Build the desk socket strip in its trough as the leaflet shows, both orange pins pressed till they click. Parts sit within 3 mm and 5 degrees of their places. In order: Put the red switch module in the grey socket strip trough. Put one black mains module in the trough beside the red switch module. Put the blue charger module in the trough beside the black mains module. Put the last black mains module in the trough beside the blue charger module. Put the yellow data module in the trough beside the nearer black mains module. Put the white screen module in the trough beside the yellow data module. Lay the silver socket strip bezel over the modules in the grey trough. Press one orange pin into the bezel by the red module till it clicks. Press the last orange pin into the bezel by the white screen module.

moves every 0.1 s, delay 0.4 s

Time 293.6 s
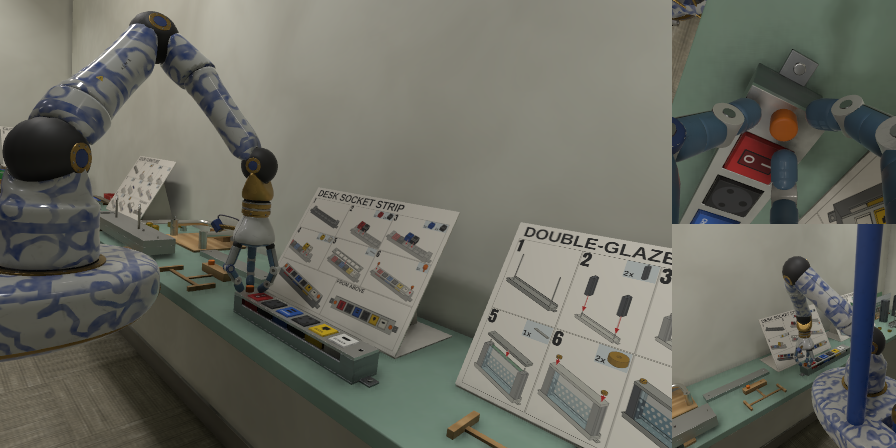C508 R462564472500600500572500569034t500475646i521512646m478513646e404444475

R492478513500497500500m500499500
R485481527500495500500
R480491537500493500500m501500500
R477500542500492501500i500501500
R475505544500492501500
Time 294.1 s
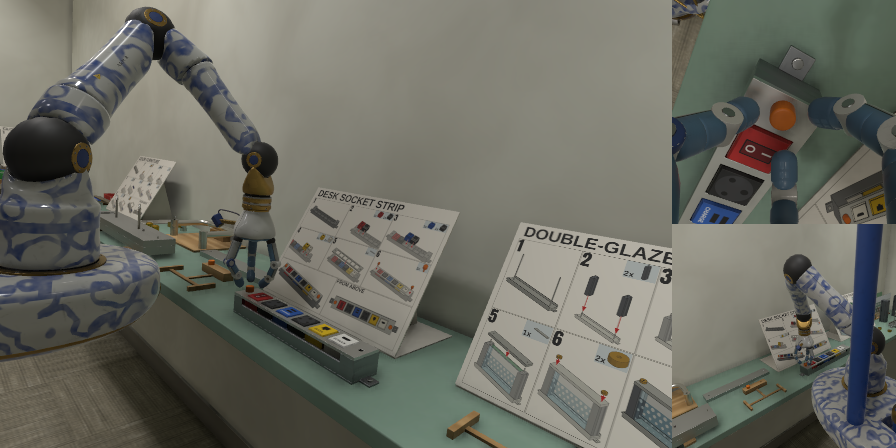C508 R462560472500600500572500569035t500475647i522513646m478513647e402442474

R474505545500492500500e482508507
R475505545500491500500
R475504545501491500500
R475504545501492500500
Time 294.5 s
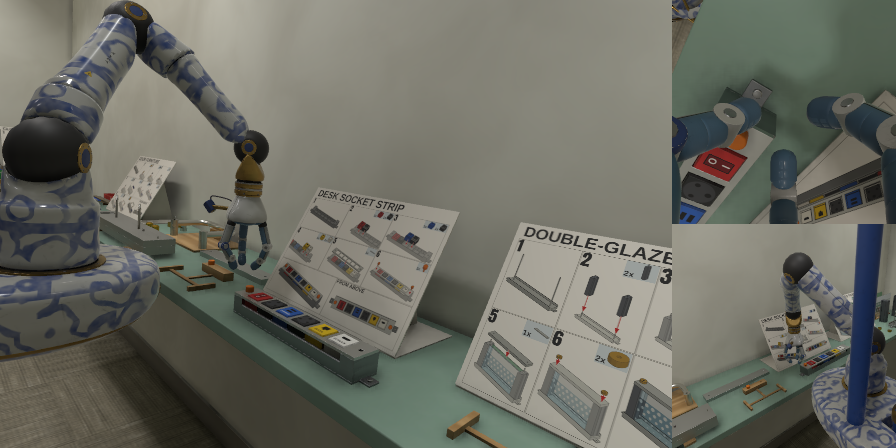C508 R453556486500600500566500575034t500475647i522512646m478512647e392441474

R475505544501492500500
R475505545501491500500
R475505545501491501500
R477504542501492501500
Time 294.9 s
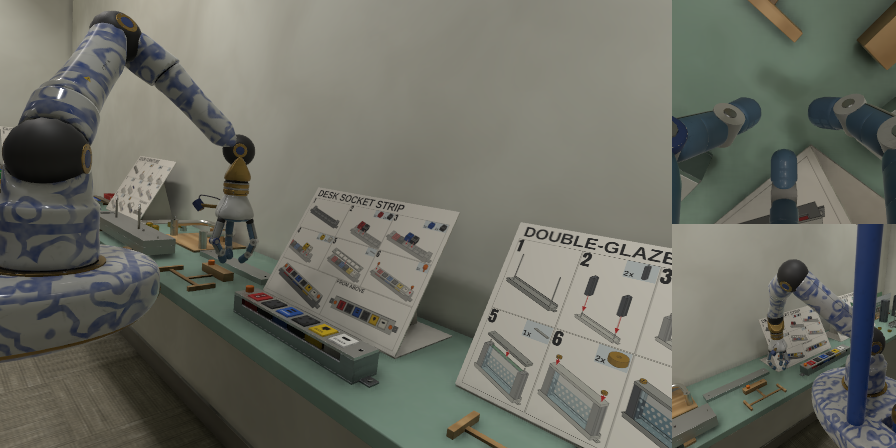C508 R442558505500600500556500583034t500475647i522513646m478512647e383446478

R479504538501493500500
R483503529501494500500
R489502520501496500500
R495501511
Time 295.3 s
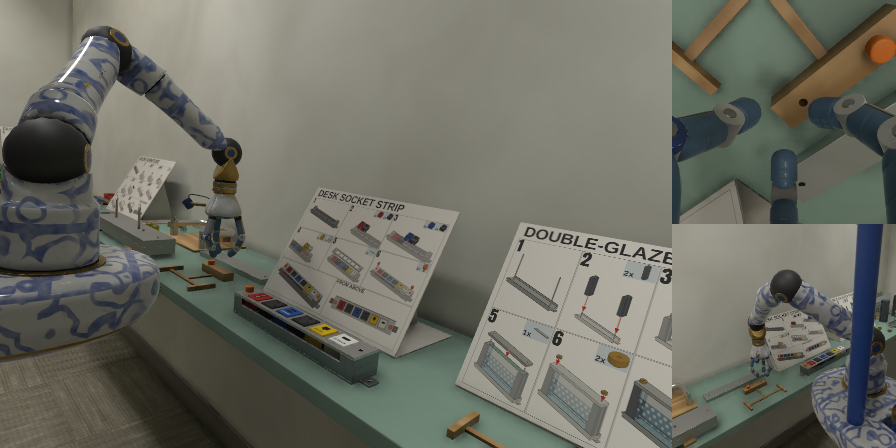C508 R430560524500600500545500589034t500475647i522513646m479512647e377452482

R498500504
hold
hold
R501509501
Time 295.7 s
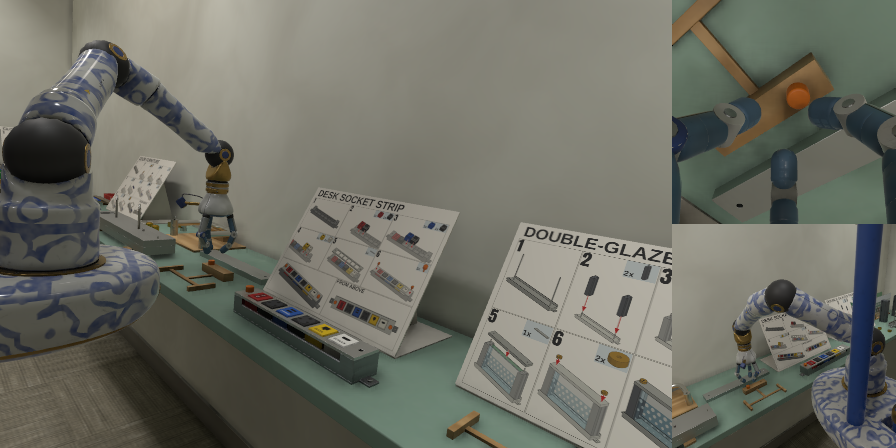C508 R422561537500600500537500593034t500475647i522513646m479512647e374458486

R500519502
R500521501
R500517500
R500509500
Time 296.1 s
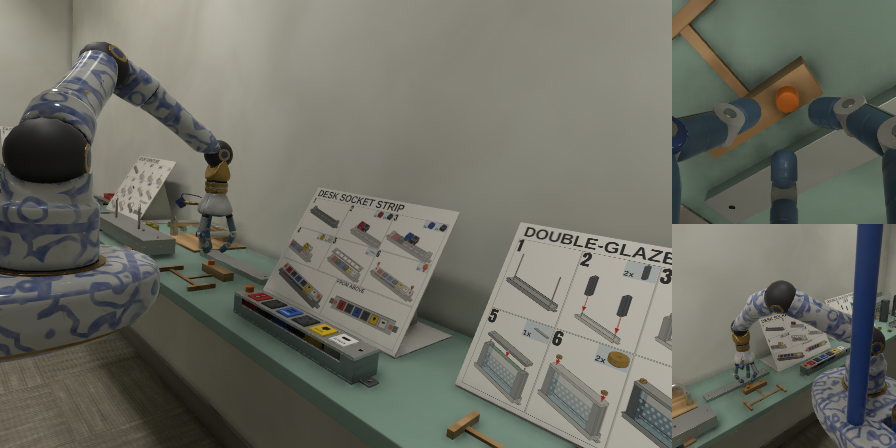C508 R422561538500600500537500593034t500475647i522513646m479512647e374458486

R500503500
hold
Rt500503500i498499500m502499500
Rt500505500i496497500m504498500
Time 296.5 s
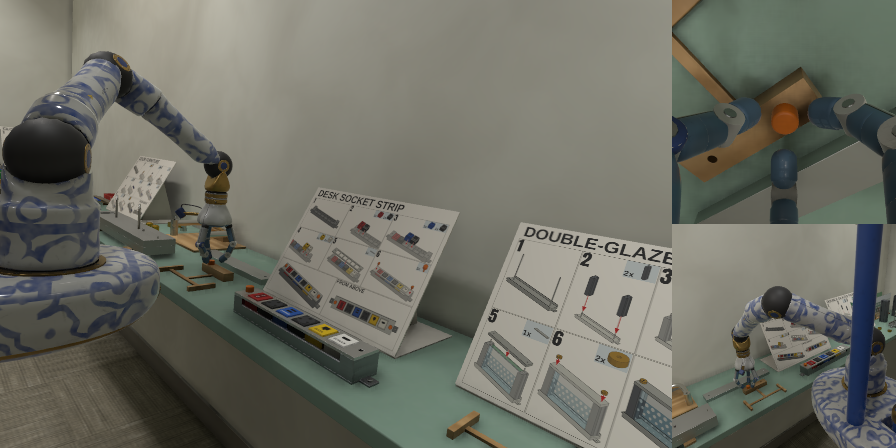C508 R422569538500600500537500593034t500475647i522513646m479512647e375463489

Rt500505500m504498500
Rt500505500i496497500m504497500
Rt500505500i496498500m504497500
Rt500505500i496498500m504497500
